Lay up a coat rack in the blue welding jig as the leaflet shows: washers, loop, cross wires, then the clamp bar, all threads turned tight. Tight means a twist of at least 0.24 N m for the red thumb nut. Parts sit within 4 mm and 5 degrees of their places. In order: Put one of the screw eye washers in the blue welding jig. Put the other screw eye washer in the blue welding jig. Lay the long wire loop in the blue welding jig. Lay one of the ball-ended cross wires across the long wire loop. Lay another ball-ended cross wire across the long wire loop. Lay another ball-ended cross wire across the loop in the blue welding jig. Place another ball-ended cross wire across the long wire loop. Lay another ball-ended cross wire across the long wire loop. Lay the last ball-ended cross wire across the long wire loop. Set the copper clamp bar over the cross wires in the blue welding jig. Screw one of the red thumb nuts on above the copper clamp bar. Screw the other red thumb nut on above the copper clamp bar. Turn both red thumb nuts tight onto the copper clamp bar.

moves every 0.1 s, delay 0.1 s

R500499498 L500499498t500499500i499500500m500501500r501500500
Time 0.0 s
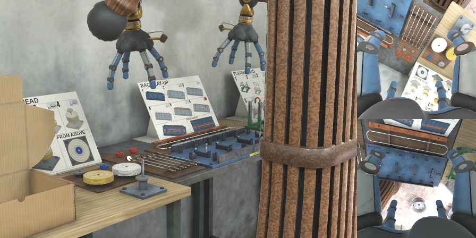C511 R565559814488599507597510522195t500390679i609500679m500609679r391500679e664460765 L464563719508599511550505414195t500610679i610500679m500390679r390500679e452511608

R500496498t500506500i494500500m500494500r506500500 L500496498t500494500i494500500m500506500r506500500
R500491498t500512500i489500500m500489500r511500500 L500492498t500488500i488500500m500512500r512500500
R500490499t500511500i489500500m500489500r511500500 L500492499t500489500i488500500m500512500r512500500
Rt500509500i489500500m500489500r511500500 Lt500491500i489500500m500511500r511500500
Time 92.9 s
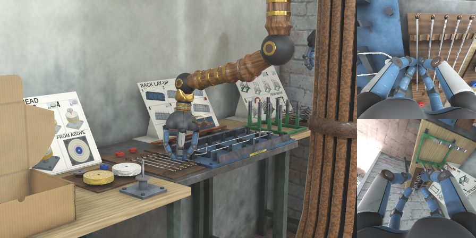C511 R661565860494595532471468590044t500468679i531500678m500531678r469500678e688535743 L500640735490599490505490401009t500515680i514500678m500486678r484500679e580534678

Lt500491495i488500493m500512493r512500493
Lt500496498i493498496m501507496r507501496
Lt500499499i497497498m501504498r504501498
Lt500505503i506497504m501495503r496500503
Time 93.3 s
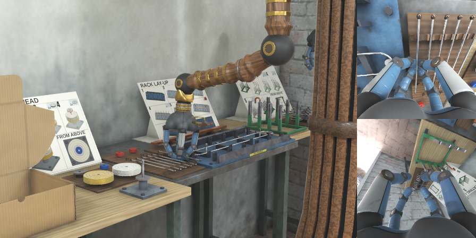C511 R661565860494595532471468590044t500468679i531500678m500531678r469500678e688535743 L500640735490599490505490401000t500510676i508503675m499490676r489500676e580534678

Lt500499499i498498499m501503498r503500498
Lt500492496i489498494m500512493r512500493
Lt500499501i501499501m500500501r499500501
Lt500499500i498499499m500503499r502500499
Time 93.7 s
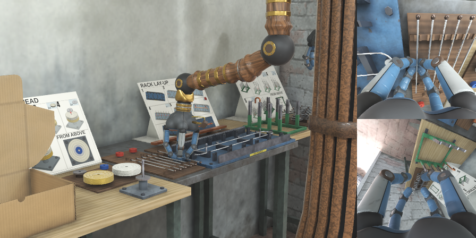C511 R661565860494595532471468590044t500468679i531500678m500531678r469500678e688535743 L500640735490599490505490401003t500512677i510501676m500489677r489500676e580534678

Lt500494496i491499494m500511494r510500494
L500497499t500499500i501499501m500499500r499500501
L500492499t500495498i494499497m500507496r506500497
L502482500t500490495i487498492m500514491r513500492
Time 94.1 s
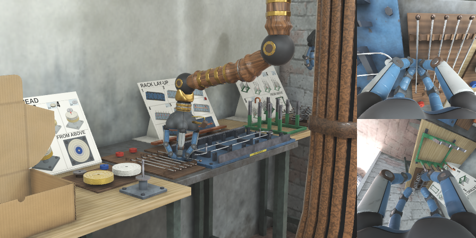C511 R661565860494595532471468590044t500468679i531500678m500531678r469500678e688535743 L500640735490599490505490401003t500511677i510502676m500489677r488500677e581534677

L503472502t500487492i482499488m500519488r518500488
L510468510t500501500i501499501m501499501r498501501
L521471521500499499500t500496498i495500497m501504498r504502498
L529478531t500492496i489499494m501510494r511501494
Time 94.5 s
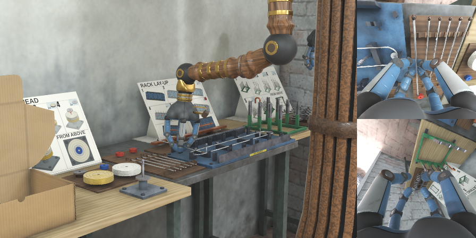C511 R661565860494595532471468590044t500468679i531500678m500531678r469500678e688535743 L502629737490599490505491401000t500510677i509501676m499491676r489499676e582533674

L534486537501500499500t500490494i486499491m501513492r514501492
L537491540501500498500t500491495i487499493r513501493
L538493540501500498500t500493496i490498494m500511494r511501494
L537493541502500498500t500494497i491498495m501509495r509502495
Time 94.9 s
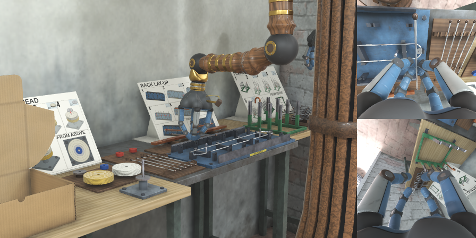C511 R661565860494595532471468590044t500468679i531500678m500531678r469500678e688535743 L516622752492599491505491401000t500509677i509502676m499491676r490498676e583534675

L537495539t500503502i503499503m501497503r497502503
L536496538i503499502
L523497524501500499500
hold
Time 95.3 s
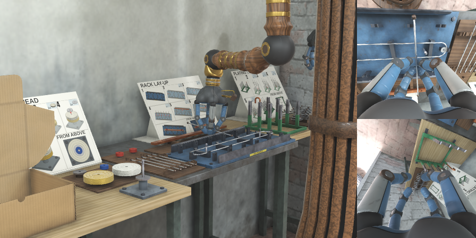C511 R661565860494595532471468590044t500468679i531500678m500531678r469500678e688535743 L533620769493599492505493400005t500512679i512501679m499488679r487499679e581534681

hold
hold
hold
hold
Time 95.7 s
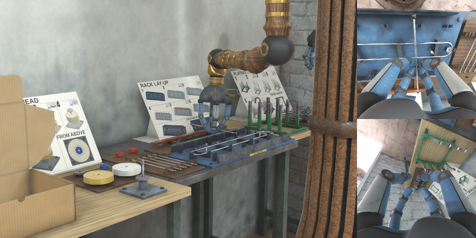C511 R661565860494595532471468590044t500468679i531500678m500531678r469500678e688535743 L535620771494600493505493400006t500513679i513500679m500487680r487500680e581535681

hold
hold
hold
hold
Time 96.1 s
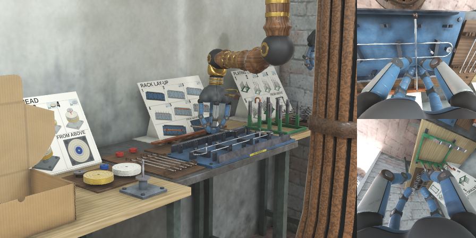C511 R661565860494595532471468590044t500468679i531500678m500531678r469500678e688535743 L535620771494600493505493400006t500513679i513500679m500487680r487500680e581535681

hold
L512498511
L524497524501500499500
L532498533
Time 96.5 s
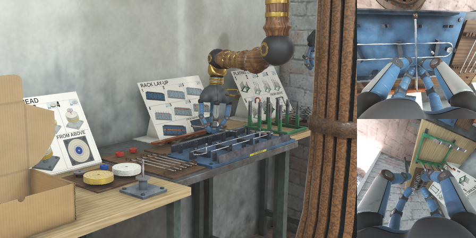C511 R661565860494595532471468590044t500468679i531500678m500531678r469500678e688535743 L537619773494600493505494400006t500513680i513500679m500487680r487500680e581535682

L536499538501500499500
L537498540502501499500
L537499540502500498500
L537501539502500498500
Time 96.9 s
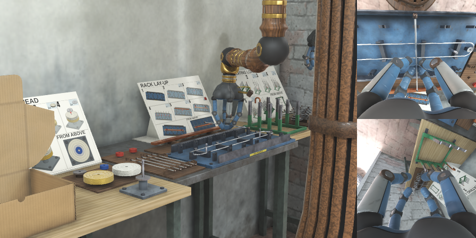C511 R661565860494595532471468590044t500468679i531500678m500531678r469500678e688535743 L552619789495600495505495400006t500513680i513500679m500487680r487500680e579535692

L537501539
L537502539502500498500
L537503539
L537504538502500498500
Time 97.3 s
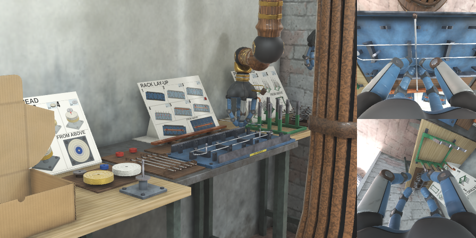C511 R661565860494595532471468590044t500468679i531500678m500531678r469500678e688535743 L568620806497600496505497400006t500513680i513500679m500487680r487500680e577534706

L537505539
L536506539502500498500
L536506538
L534507535502501498500
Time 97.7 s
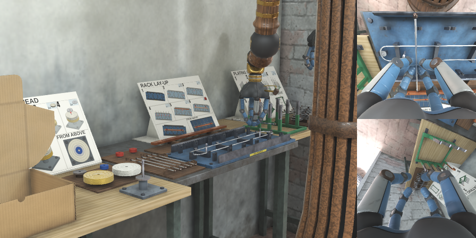C511 R661565860494595532471468590044t500468679i531500678m500531678r469500678e688535743 L585623824498600498505498400006t500513680i513500679m500487680r487500680e577531724

L529508531
L518510520502500499500
L508511508
L502507500
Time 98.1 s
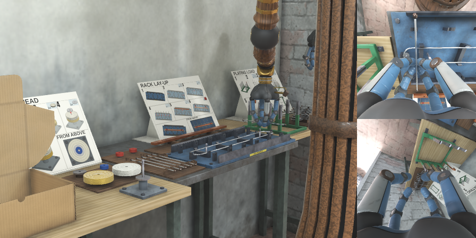C511 R661565861494595532471468590044t500468679i531500678m500531678r469500678e688535743 L598627837499600499504499400006t500513680i513500679m500487680r487500680e580525740

hold
L499499498501500499500
hold
L499500499
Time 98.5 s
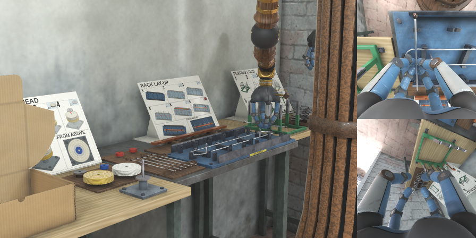C511 R661565860494595532471468590044t500468679i531500678m500531678r469500678e688535743 L598629838500600500504500400006t500513680i513500679m500487680r487500680e580524741

L499503499500501500500
L499507499500502500500
L499510498
L499510499
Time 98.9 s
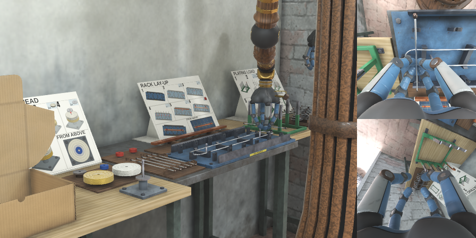C511 R661565860494595532471468590044t500468679i531500678m500531678r469500678e688535743 L598631838500600500503500400006t500513680i513500679m500487680r487500680e580524741

L500508499
L500506499
L500504498
hold
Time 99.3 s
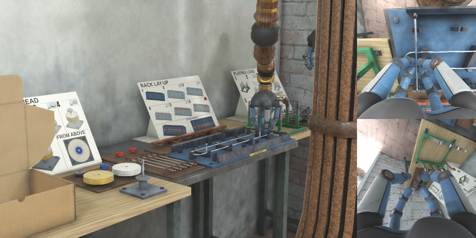C511 R661565860494595532471468590044t500468679i531500678m500531678r469500678e688535743 L598635838500600500503500400005t500513679i513500679m500488679r487500679e581523744

hold
hold
Lr500501500
Lt500501499r500501499
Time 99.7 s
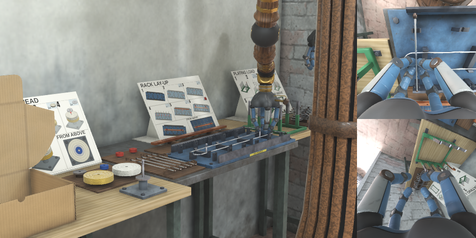C511 R661565860494595532471468590044t500468679i531500678m500531678r469500678e688535743 L598635838500600500503500400005t500512679i513500679m500487679r487500679e581523744

Lt500506499i504500499m500495499r495501499
L500498498t500512499i509500500m500491500r489501499
Lt500513500m500489500r488501500
L499497499t500513502m500489501r488500501
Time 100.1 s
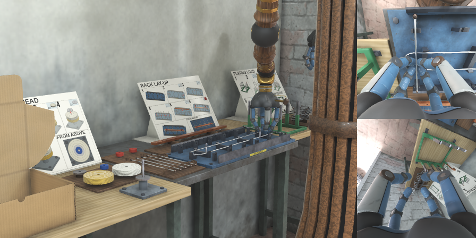C511 R661565860494595532471468590044t500468679i531500678m500531678r469500678e688535743 L598635838500600500503500400010t500515677i516500678m500486678r485500677e581523743

L499497499t500510502m499490501
Lt500499499i495500497m499501499r501499499
L500495499t500486495i483500491m499517493r516499493
L500488499t500476489i470500481m499531483r530499483
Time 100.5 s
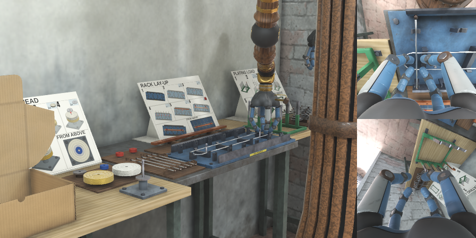C511 R661565860494595532471468590044t500468679i531500678m500531678r469500678e688535743 L598635837500600500503500400030t500527678i521500679m500478677r476501677e581523743

L496481495501500500500t500474484i466500474m500536474r536500475
L488475486503500501500t500484489i477499482m501525481r524499483
L479477475506500501500t500508505i510499505m501491505r490498506
L471485465508500501500t500508505m501492505r490498506
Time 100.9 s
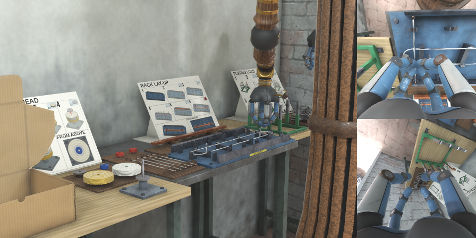C511 R661565861494595532471468590044t500468679i531500678m500531678r469500678e688535743 L596627835499600502503502400002t500513673i508501671m499491672r491502671e579527735

L465492459509500501500t500508504m500492504r490499505
L463494458510500502500t500504503i509500505m499491504r492500505
L462495458510499502500i506499503m500494503
L462496457509499503500m500496502
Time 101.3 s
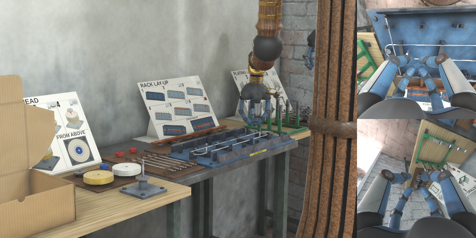C511 R661565860494595532471468590044t500468679i531500678m500531678r469500678e688535743 L582622820499599515502515401019t500521678i518501677m500482677r481500677e578534706

L462496457507500503500
L463496458505500503500
L463497458504499503500
L463498458503499504500
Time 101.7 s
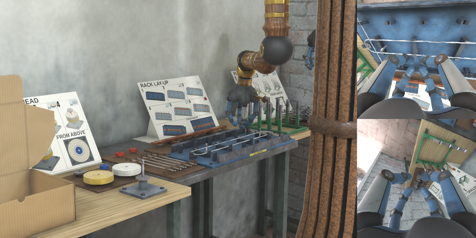C511 R661565860494595532471468590044t500468679i531500678m500531678r469500678e688535743 L565620803496596526502526403024t500522679i522500679m500479679r478500679e581535682

L463498458502499504500
L462499458500499504500e503494471
L462500458498499504500
L463501459496499503500
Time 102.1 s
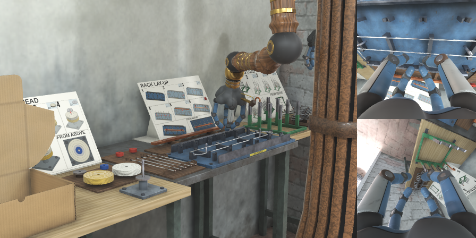C511 R661565860494595532471468590044t500468679i531500678m500531678r469500678e688535743 L548619785491595529502529404024t500522679i522500679m500478679r478500679e584532667

L463502459495499503500
L463502460494499502500
L464503460493499501500
L464503460493499501500
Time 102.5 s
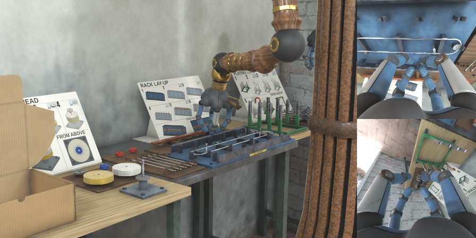C511 R661565860494595532471468590044t500468679i531500678m500531678r469500678e688535743 L531620767487597522502523403024t500522679i522500679m500478679r478500679e585530660

L463504460492499500500
L463505460490499499500
L463506461489499499500
L463506461489499499500
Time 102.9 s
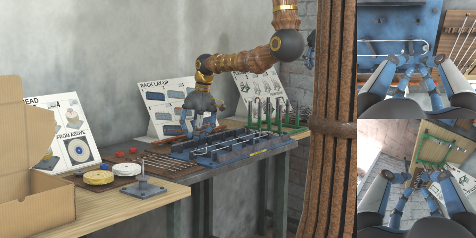C511 R661565860494595532471468590044t500468679i531500678m500531678r469500678e688535743 L515622750487599510503511401024t500522679i522500679m500478679r478501679e584530661

L465507462489499498500
L468509465489499498500
L475511473491499499500
L486513485
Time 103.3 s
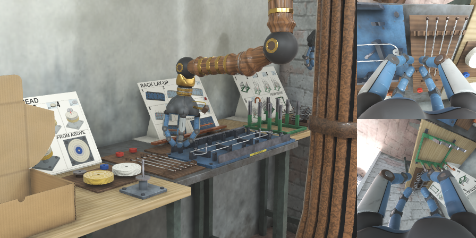C511 R661565860494595532471468590044t500468679i531500678m500531678r469500678e688535743 L499625733490599495504495400024t500522679i522500679m500478679r478500679e580532668

L495511494498500500500
hold
hold
hold
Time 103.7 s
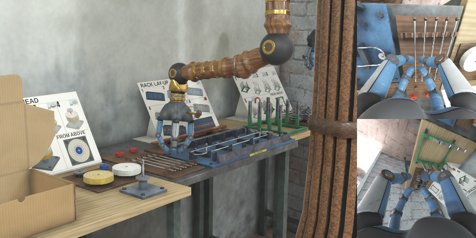C511 R661565860494595532471468590044t500468679i531500678m500531678r469500678e688535743 L495630729492599490504491401024t500522679i522500679m500478679r478501679e579533672

hold
L501504500499500502500t500498499i498500499m500502499r503499499
L501509500497500503500t500494497i492500496m500509496r510499495
L501513499496499503500t500498499i497500499m500503499r504500498
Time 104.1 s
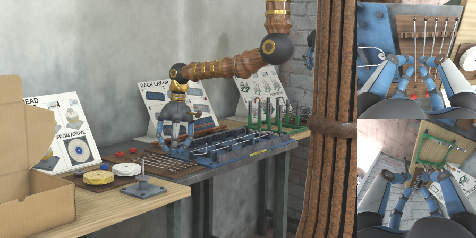C511 R661565860494595532471468590044t500468679i531500678m500531678r469500678e688535743 L495630729490599490504490401023t500522679i522500679m500479679r478500679e579533672

L501515500497499503500t500494497i491500495m500509495r509500495
L501514499498500502500t500491495i487500493m500513492r513500493
L501511499t500490494i485500491m500515491r515500491
L501508499500500501500t500494496i490500494m500511494r510500494
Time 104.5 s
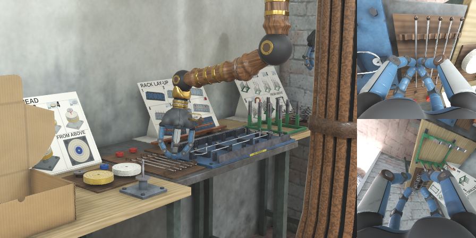C511 R661565860494595532471468590044t500468679i531500678m500531678r469500678e688535743 L495637729487598485506485401007t500514675i513500674m500487674r488500674e578534674

L501507499t500501501i499500500m501501500r501500500
L501507498t500504503i504499503m501496503r496499503
Lt500503502
hold
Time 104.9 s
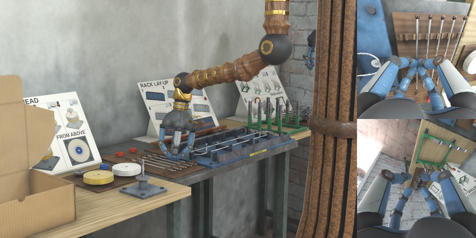C511 R661565860494595532471468590044t500468679i531500678m500531678r469500678e688535743 L495638729485598485506486401005t500514675i511501673m499490673r490501673e578534675

Lt500499500i500501500m499501500r500498500
Li498500499m499503499r503498499
Lm499502499
Li499500500m500501500r501499500
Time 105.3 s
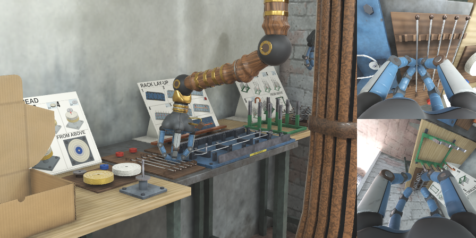C511 R661565860494595532471468590044t500468679i531500678m500531678r469500678e688535743 L495640729486598485506485401009t500515676i514500676m500487676r486501676e578534675

L501498499t500501501i501500501m500499501r499499501
Li502500501m499498501
hold
Li501500501r499499501
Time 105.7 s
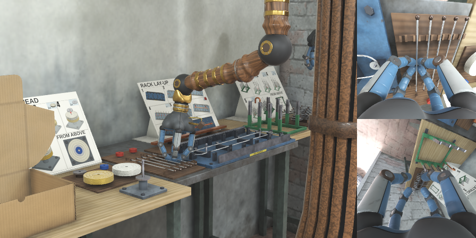C511 R661565860494595532471468590044t500468679i531500678m500531678r469500678e688535743 L495640729486598485506485401011t500516677i515500676m501486677r486501677e578534675

Lt500503501i504500502m500494502r494500502
Li504500502r493500502
Lt500503501m500496502r496500502
Li502500501
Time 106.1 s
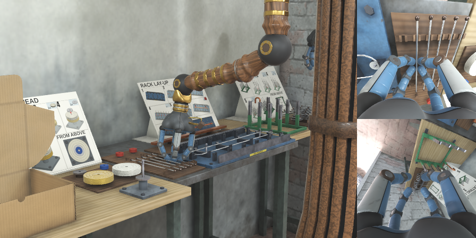C511 R661565860494595532471468590044t500468679i531500678m500531678r469500678e688535743 L495640729486598485506485401017t500518678i518500678m500482678r481500678e578534675

Lt500496500i497500501m500503501r505500500
Lm500504501r506500500
Lt500495500i496500500m500504500r506500499
Lt500499500i499500500m500501500r502500499
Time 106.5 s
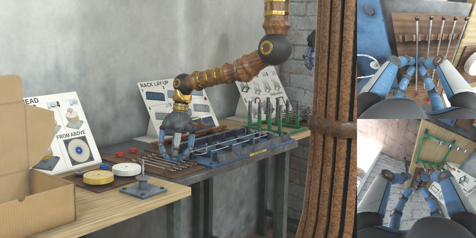C511 R661565860494595532471468590044t500468679i531500678m500531678r469500678e688535743 L495639729486598485506486401014t500516679i517500679m500483679r483500679e578534675

Lt500495498i493500496m500507496r508500496
L501500499t500490494i485500491m500515491r515500491
Lt500486492i479500487m500521487r521500487
Lt500493496i489500494m501511494r512500493
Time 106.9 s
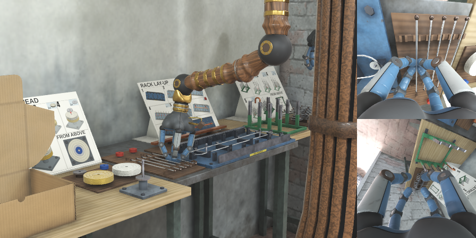C511 R661565860494595532471468590044t500468679i531500678m500531678r469500678e688535743 L495640729486598485506485401003t500512677i511500676m499489676r489500677e578534675

Lt500492495i488499493m502511493r512501492
Lt500505503i507497504m503493504r495502503
Lt500499499i498498499m503501499r503502498
Lt500493496i490498494m502510494r512502493
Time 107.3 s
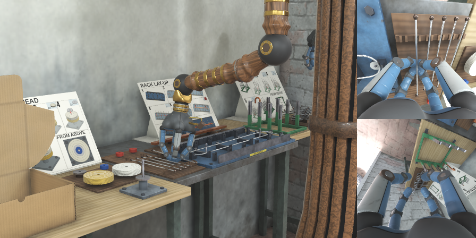C511 R661565860494595532471468590044t500468679i531500678m500531678r469500678e688535743 L495640729486598485506485401000t500511677i509502675m498492675r491498676e578534675

Lt500500501i502499502m501498502r498501502
Lt500499500i499499500m501501500r501501500
Lt500494496i491499495m502508495r509501494
Lt500500501i501499501m501499501r498501501
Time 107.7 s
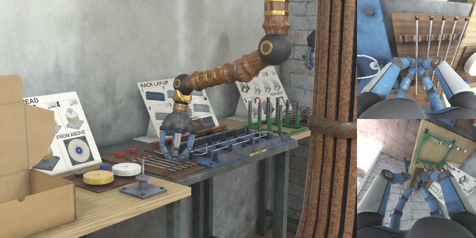C511 R661565860494595532471468590044t500468679i531500678m500531678r469500678e688535743 L495640729486598485506485401004t500513678i512501678m499489677r489499678e578534675

Lt500496498i495500497m501504498r504501498
Lt500491495i488500493m502511494r511501494
Lt500501500i501500501m501498501r498501501
Lt500501501m501497502r496501502
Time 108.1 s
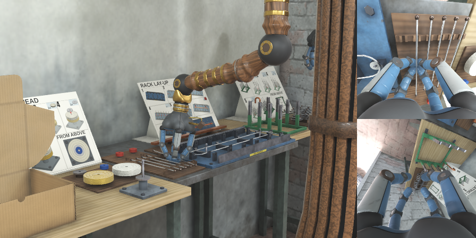C511 R661565860494595532471468590044t500468679i531500678m500531678r469500678e688535743 L495640729486598485506485401002t500511678i511500677m499490677r491499676e578534675

hold
Lm501499501
hold
hold
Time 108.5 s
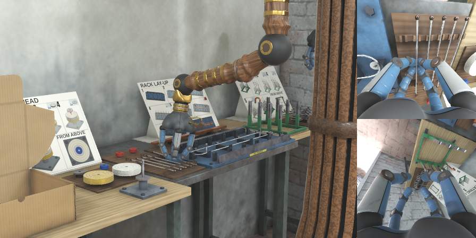C511 R661565860494595532471468590044t500468679i531500678m500531678r469500678e688535743 L495640729486598485506485401006t500513679i513500679m499487679r488499678e578534675

L501495499
L501488500
L501484501
hold
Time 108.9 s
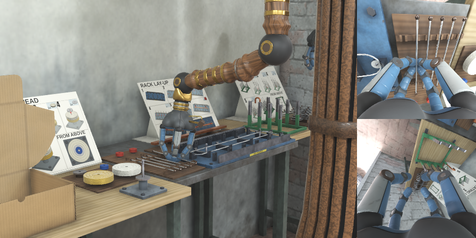C511 R661565860494595532471468590044t500468679i531500678m500531678r469500678e688535743 L495637729486598485506486401007t500513679i513500679m500487679r487499678e578534674

hold
L500500499
hold
hold
L502489500
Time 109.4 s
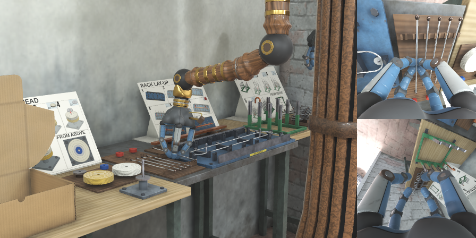C511 R661565860494595532471468590044t500468679i531500678m500531678r469500678e688535743 L495635729486598485506485401007t500513679i513500679m500487679r487499678e578533673

L504479503
L513474513501500499500
L523474525
L531480533501500498500
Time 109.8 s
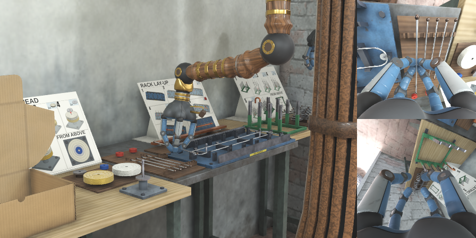C511 R661565860494595532471468590044t500468679i531500678m500531678r469500678e688535743 L498628732486598486506486401007t500513679i513500679m500487679r487499678e579533671

L535488537501500498500
L537492538502500498500
L537493539502500498500
L537494539502500497500
